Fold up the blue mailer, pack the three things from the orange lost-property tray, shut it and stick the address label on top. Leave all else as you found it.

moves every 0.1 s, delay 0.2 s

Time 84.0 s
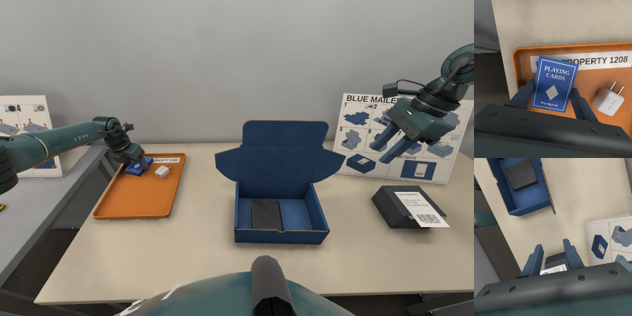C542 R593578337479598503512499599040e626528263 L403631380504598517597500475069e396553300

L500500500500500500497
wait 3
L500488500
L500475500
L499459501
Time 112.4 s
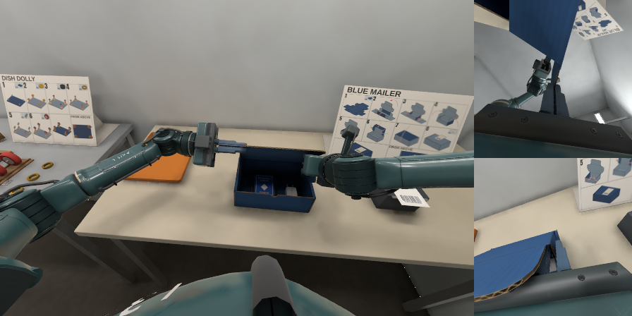C542 R560592347512562578599502483022e617529276 L508575342599499487510435576002e403578294

R497502467
R511502477
R526501489e522500472 L500502499502501500500
R534500495e525503464 L500504497510500499500
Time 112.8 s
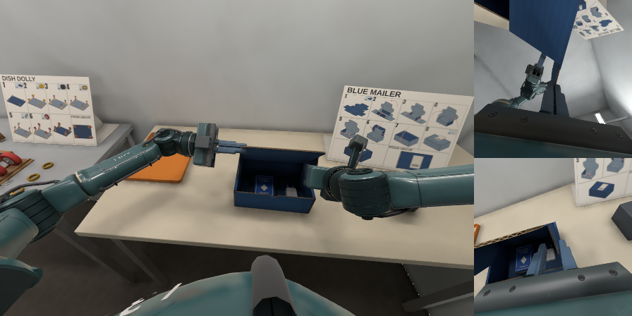C542 R560593335512561578599502483026e620530272 L508575342599499486510435576002e403578294

R532499497499498500540e525509460 L499508494521500498500
R518492501495492497540e516501470 L499512492533500496500
R502483506491484494540 L499514493541500495500
R490475510487476491540 L499514496540500495500
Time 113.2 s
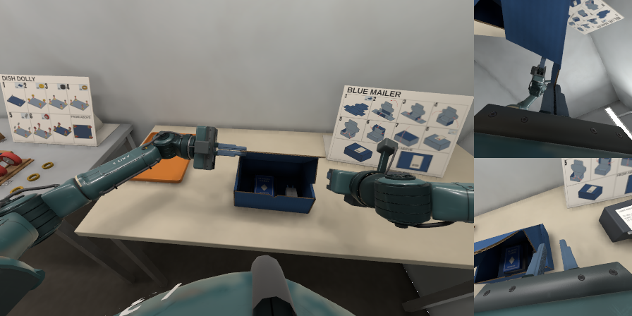C542 R572592334509564577599500488036e629531258 L507578339599500486508417555002e403582292

R487472511484470489540 L500512499536499496500
R486472512482467487540 L501511500535499496500
R483477511481465487535 L500511501536500495500
R479483510481464487500 L500512502537500495500
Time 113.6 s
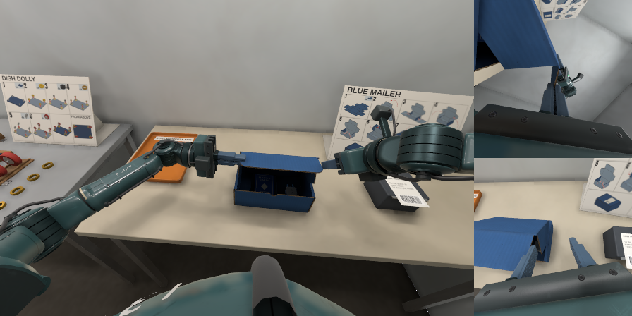C542 R568581339493579561595487528072e627519257 L507584338599501486501400505002e405587288

R467491511479461486500 L501513505542499494500
R453498512477458484500 L502513507545499494500
R438502513477458484500 L501512508540500494500
R433502513478459485500 L500509507532500495500
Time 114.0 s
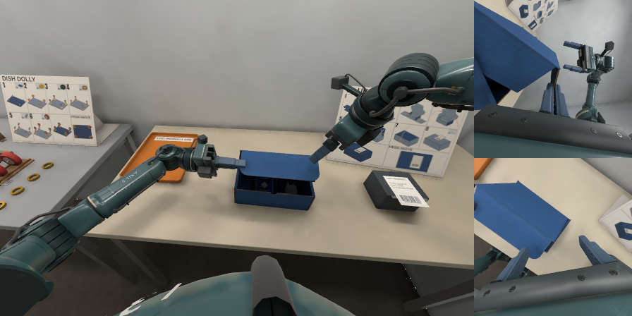C542 R554576344486595527562487577098e612511274 L508589340599501486494414450002e410593286

R440501510482466488500e421506548 L500505504519500497500
R454500508487476492500e435508531
R475500505494487496500e462505515 L500499500502500499500
hold
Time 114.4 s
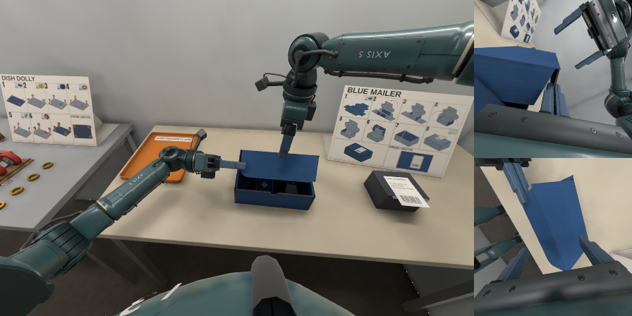C542 R530576348498600496518505598098e581513295 L508592342599501486491433427002e414595286

hold
hold
hold
R500500500 L500500500
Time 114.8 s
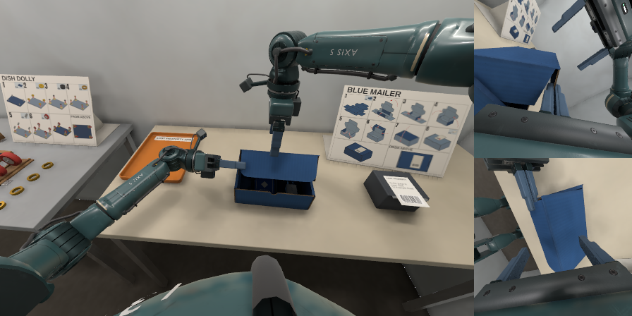C542 R527576348499600494514506599098e578514296 L508591342599501486491433426002e413595286

hold
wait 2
R500515504 L500500505
R500531507499499499500 L501500510
R501542509 L501500512
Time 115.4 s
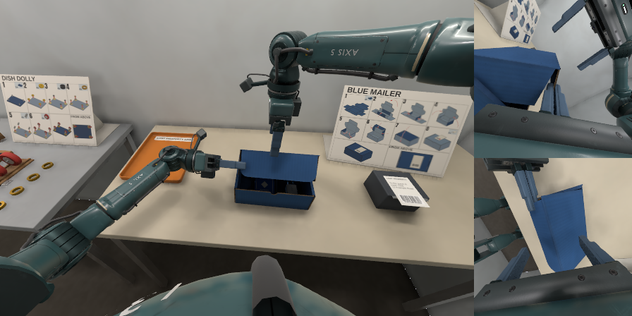C542 R527578349499600495514506599098e578515296 L508591343599501486491433426002e414595287

R501540508500499500489 L502499511
R500527504 L501499506
R500513501 L501500502501500499514
L500500500
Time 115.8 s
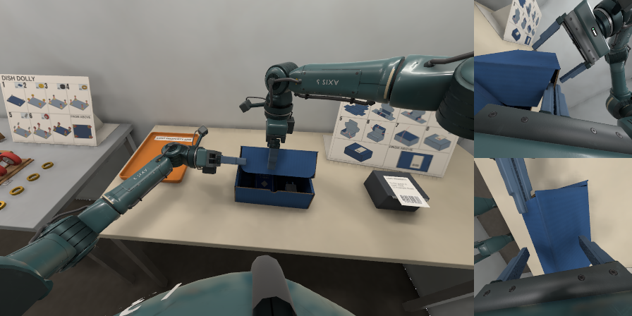C542 R528593352500600493512507599089e576523299 L508591347599501486491433426002e417594289

hold
L500501501500499500500
hold
hold
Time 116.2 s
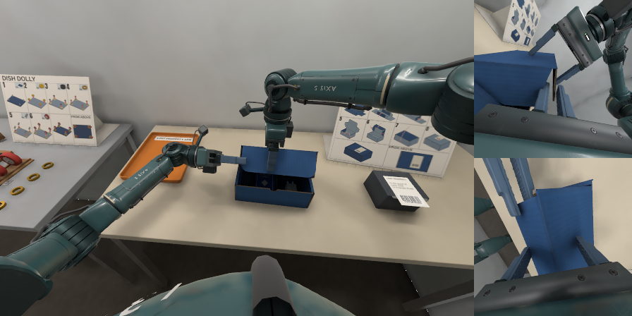C542 R528594352500600494513506599088e576524299 L508591347599501486490434426016e417594290

L498501500
L487501502
L476501504500500500503
L470501505
L472502505501500500514
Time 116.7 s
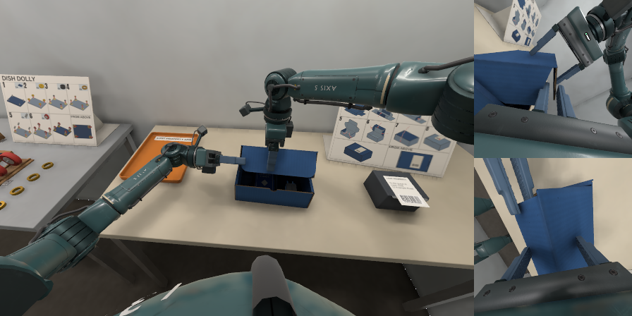C542 R528594352499600494513506599088e576524299 L506591347599501487491434426016e416594289

L483506506510500500500
L496512509522501499513
L503519513534501498500
L505523516542501498500
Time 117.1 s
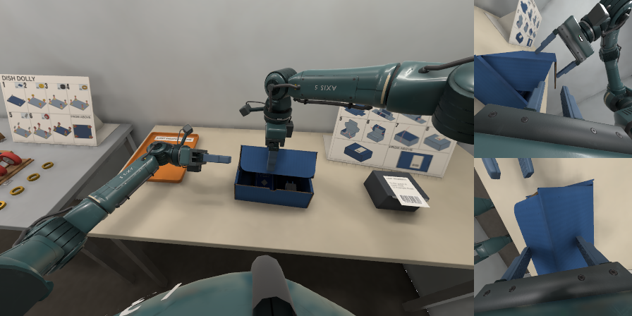C542 R528594352500600494513506599088e576524299 L496593350599502487491441420037e413593288

L504522515539501498500
L503516512530501498500
L501509507517500499500
hold
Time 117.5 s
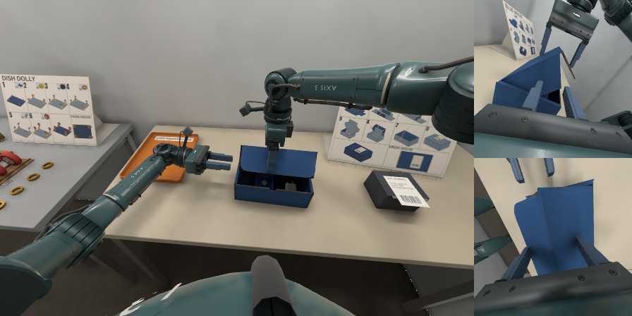C542 R528594352499600494513506599088e576524299 L497602356599506487488491401041e421594292

hold
hold
L511509503499502501520
L520517507499503501500
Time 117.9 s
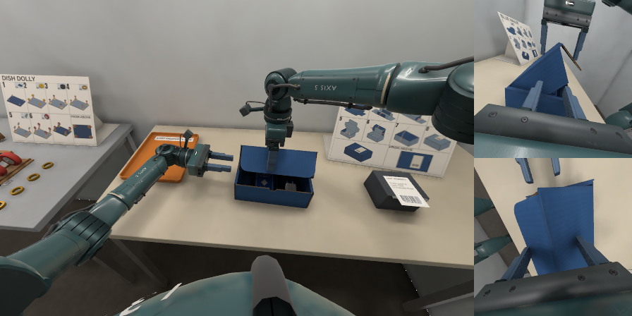C542 R528594352500600494513506599088e576524299 L497603357599506488488501401041e422594292

L518518506499503501500
L506515502
L500511500
R500502501501500500490 L500509500
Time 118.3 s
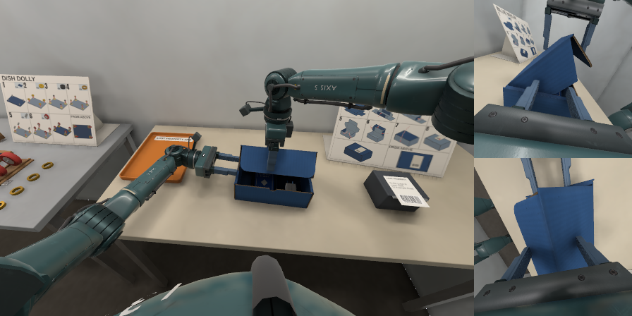C542 R528594352499600494513506599088e576524299 L503609359598507484484499401061e429593296

R500506507507501499490 L500509499
R499510513514502498490
R499511512518502498490
R499510509519501498478
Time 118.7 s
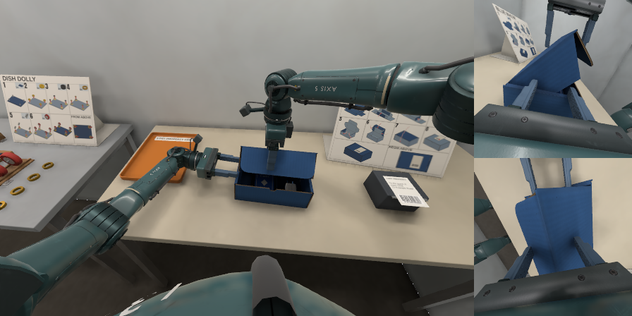C542 R528595354501600500514500599075e577523299 L503609360599505485484501401061e430593297

R500509505520500497500 L500509499
R500510502520500497500
R499510499516500498500e498486496
R499509499512500499500
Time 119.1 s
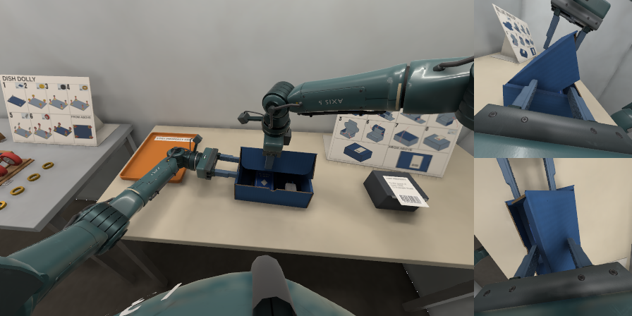C542 R528599357505596528514471595053e580517297 L503609360599505484484501401061e430593297

R500509498508500499500
R500509497507500499500e501503501
R500510497507500499500e502507502
R500510497508500499500e502508502
